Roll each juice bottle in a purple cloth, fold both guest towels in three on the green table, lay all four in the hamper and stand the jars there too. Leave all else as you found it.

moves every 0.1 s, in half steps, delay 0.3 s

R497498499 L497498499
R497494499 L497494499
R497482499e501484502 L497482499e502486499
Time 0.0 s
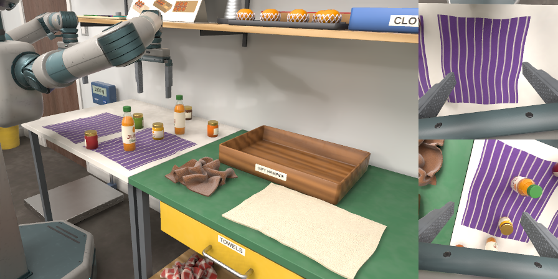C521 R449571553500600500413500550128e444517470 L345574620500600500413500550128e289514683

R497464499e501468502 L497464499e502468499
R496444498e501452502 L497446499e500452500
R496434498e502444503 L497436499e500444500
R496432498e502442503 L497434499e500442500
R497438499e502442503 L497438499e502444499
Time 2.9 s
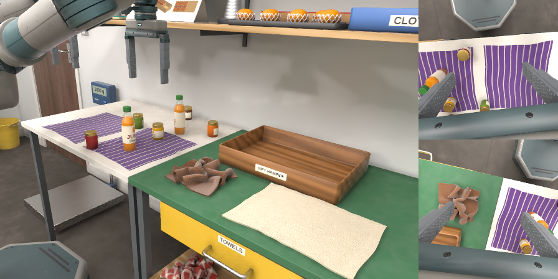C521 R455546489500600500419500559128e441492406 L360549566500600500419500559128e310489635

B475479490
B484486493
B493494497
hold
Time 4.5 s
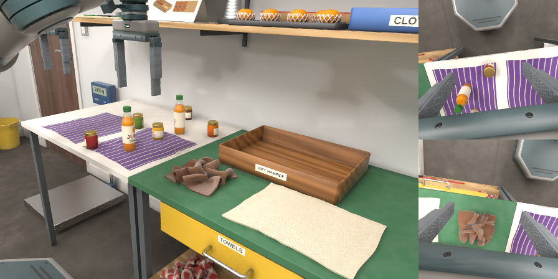C521 R456546460500600500422500563128e438492378 L364550542500600498420501560128e318489613

L525534512474464494496
L527534511474462494500
L528534512476462492500
L526534514476462492500
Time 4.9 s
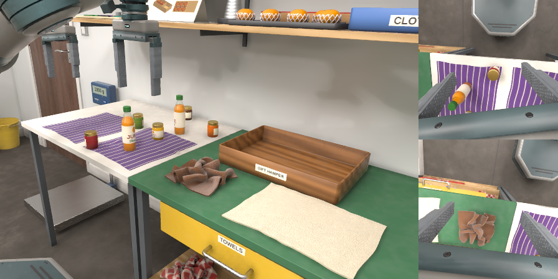C521 R456546460500600500422500563128e438492378 L369556544505599485410511543121e312498619

L527534515476464492497
L526534516474464494500e453556523
L527534515474464494500
L527534515473462492500
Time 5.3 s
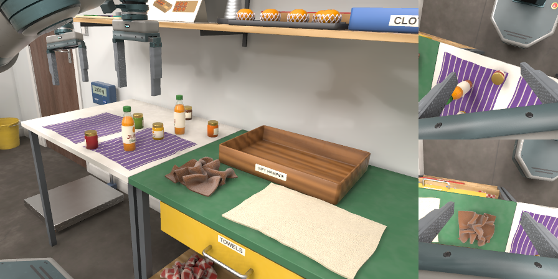C521 R456546460500600500422500563128e438492378 L374561546513595473404519521118e306508623

L527532515474462491496
L527532515474464494500
L528532517474464494500
L528532517474464494500
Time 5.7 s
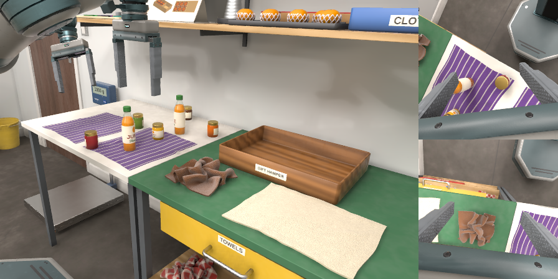C521 R456546460500600500422500563128e438492378 L379568549525589462403525495114e297520627

L528532517476462492496
L528532517476462492500
L528532517476464492500
L530532519473464492500
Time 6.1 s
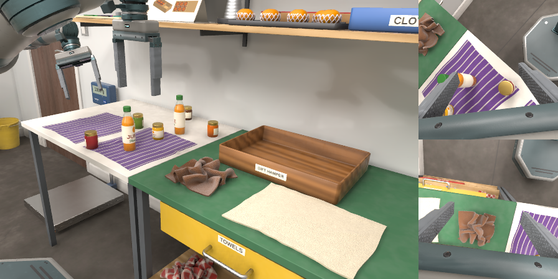C521 R456546460500600500422500563128e438492378 L383573551534583456407525475110e292527629

L528532520473464492497
L528532520474462494500
L528532520476462492500
L529530521476462492500
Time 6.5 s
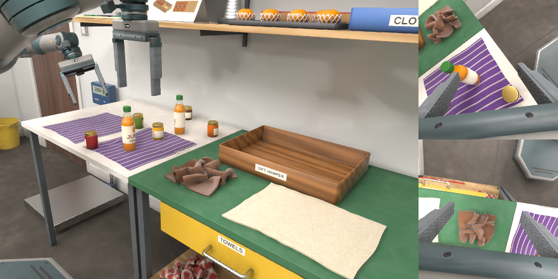C521 R456546460500600500422500563128e438492378 L388578554547575453415524453107e285536629

L529530521476464492497
L527530522474464494500e468558488
L527532522474464494500e471558486
L527532522474462494500e473562482
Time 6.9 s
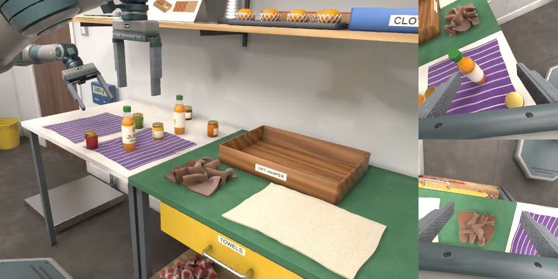C521 R456546460500600500422500563128e438492378 L394584558560566455430518431104e278548628

L527532522476462492496e477566480
L527532522474462491500
L525530522476464492500
L518522516481474494500
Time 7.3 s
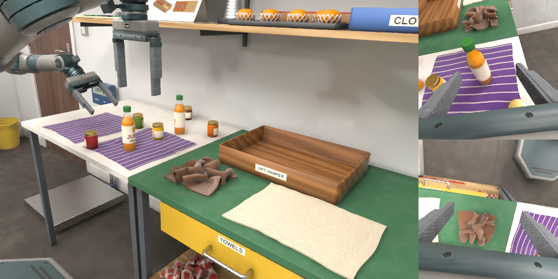C521 R456546460500600500422500563128e438492378 L399589561570558459444509418100e275555626

hold
hold
hold
L497498499
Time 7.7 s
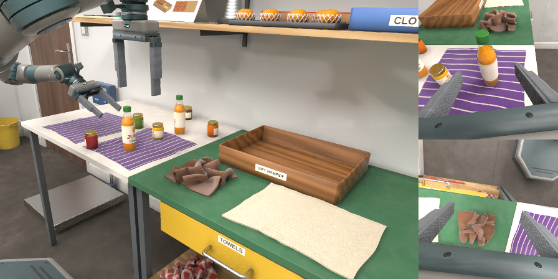C521 R456546460500600500422500563128e438492378 L403594565579550465460500408100e272568622

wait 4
L496496498
hold
hold
hold
L516518492500500500495
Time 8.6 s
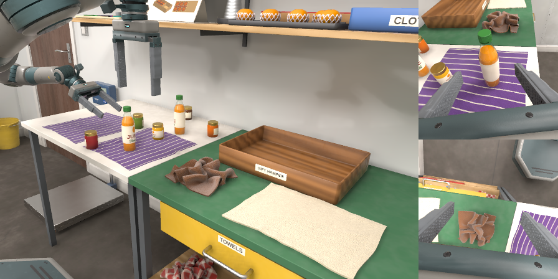C521 R456546460500600500422500563128e438492378 L403594565580550466460500408100e271568621

L535540481500500500489
L551558472
L557564471500500500495
L559564469e561544468
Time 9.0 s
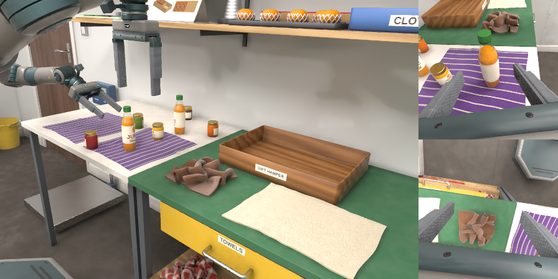C521 R456546460500600500422500563128e438492378 L404595564580550466460500408089e272569621

L559562469502500499496e561542468
L554552473e556536469
L546540476500500500496e550528473
L541530479500498500500e546522476
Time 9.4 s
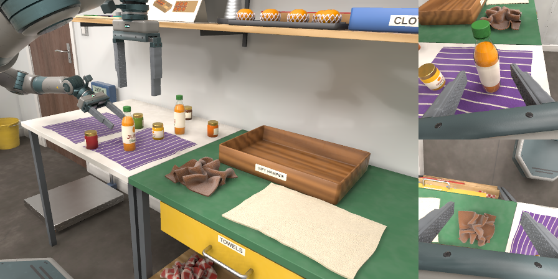C521 R456546460500600500422500563128e438492378 L414605560579550465460500408080e281576617

L538526481e541518479
L527516486e530514484
L514508493e518508490
Le508502494
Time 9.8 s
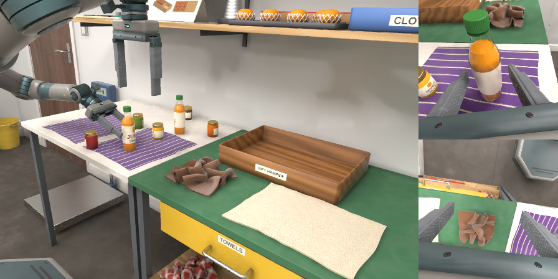C521 R456546460500600500422500563128e438492378 L422612556579550465460500408076e289581612

hold
hold
hold
L498498501500500500493
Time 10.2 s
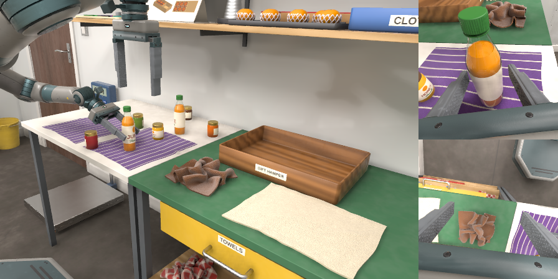C521 R456546460500600500422500563128e438492378 L425614554580550466461500408076e293583610

hold
hold
L497498499500500500493
hold
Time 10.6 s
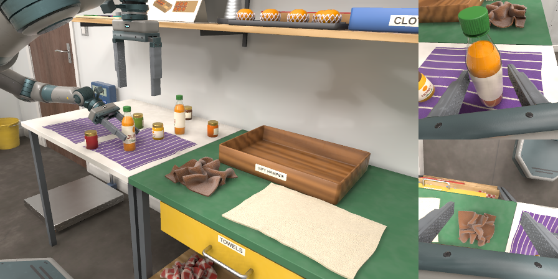C521 R456546460500600500422500563128e438492378 L425614555580550466461500408069e293583610

L497498499500500500493
hold
L497498499500500500493
hold
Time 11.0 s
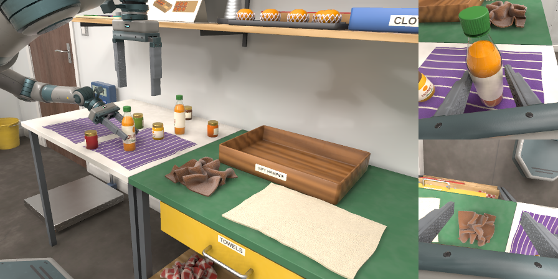C521 R456546460500600500422500563128e438492378 L425614555580550466461500408055e293583610

L497498499500500500493
hold
hold
L497498499500500500504
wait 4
L496468501
L494440502
L493412504
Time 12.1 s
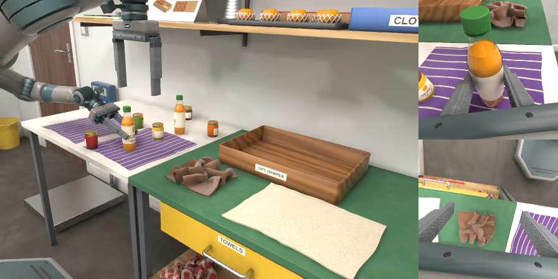C521 R456546460500600500422500563128e438492378 L425614555579550466461500408051e293582610

L489406505
L475420517506504508500
L463436530511506519500
L450448541514508527500e506392552
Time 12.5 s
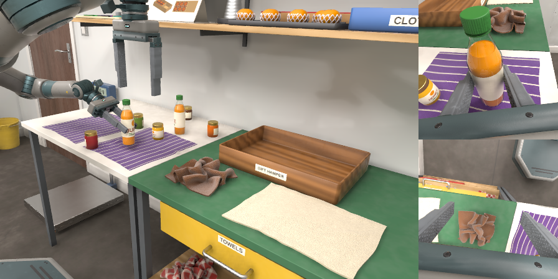C521 R456546460500600500422500563128e438492378 L424606555579551466461500408051e293580612

L444456545516510530500e507384549
L441458548515510533500e505388543
L439462549516510535500
L433480555519508535500
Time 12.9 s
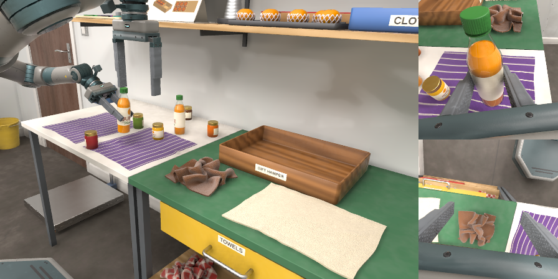C521 R456546460500600500422500563128e438492378 L419596560573560467458500409051e294568618

L428502561522508536500
L422520567523508538500
L419528570523508538500
L417528571525506536500
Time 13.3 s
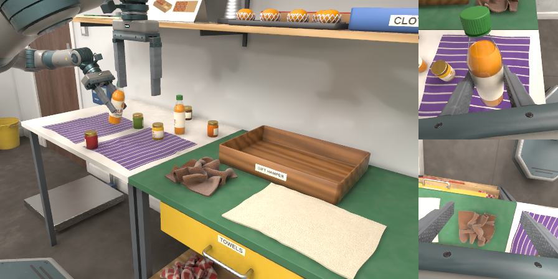C521 R456546460500600500422500563128e438492378 L408591569556577471453501412051e293549625

L417530571526506538500
L417530571526506538500e500452507
L419528572524508539500
L419528572524508539500
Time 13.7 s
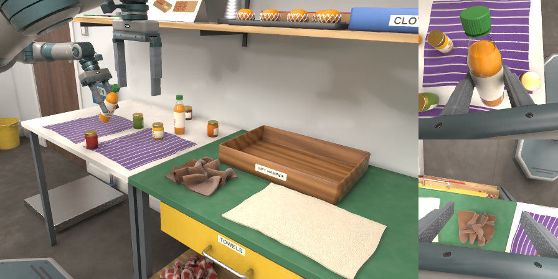C521 R456546460500600500422500563128e438492378 L397596579541589479450502414051e292543627

L417528573526506538500
L417526573526506538500
L416526572526506538500
L417524573526508538500
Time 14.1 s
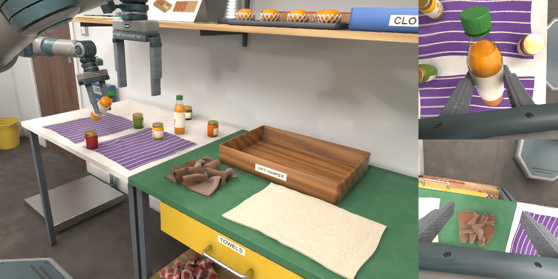C521 R456546460500600500422500563128e438492378 L384601590520597490446503416051e291536628

L419524572526506538500
L419522572526506538500
L419522572526506538500
L419522572524508539500e515488497
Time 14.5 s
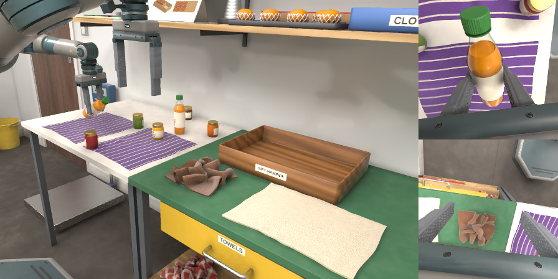C521 R456546460500600500422500563128e438492378 L371605601499600503442502418051e292532628

L421522568523508538500e515488497
L435528557520506530500
L449538542517504522500
L461544531514504517500
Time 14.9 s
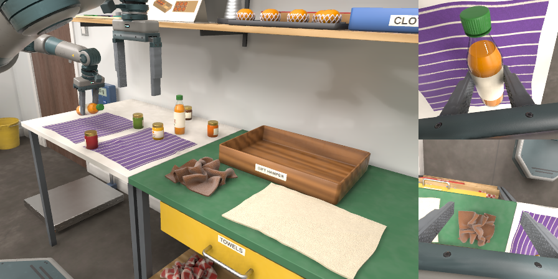C521 R456546460500600500422500563128e438492378 L359609613479596517439501421051e293530628

L466548525513504515500
L470548523512504514500
L472546519511502512500
L477532513
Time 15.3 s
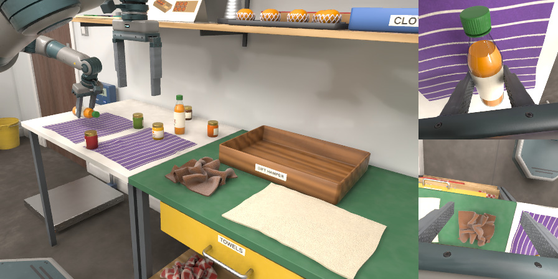C521 R456546460500600500422500563128e438492378 L351615620467591526437500423051e295530628

L488516508505502504500
hold
hold
L497498499
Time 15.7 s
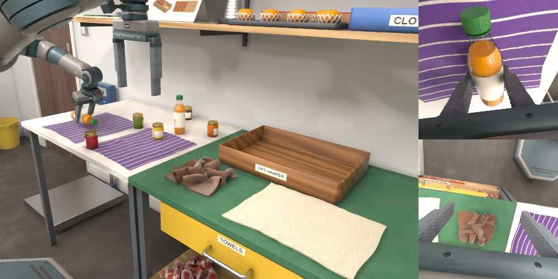C521 R456546460500600500422500563128e438492378 L347623623462587532436500423051e296535627

hold
L497498499
L497504499
L497510499
L497516499
L497516499
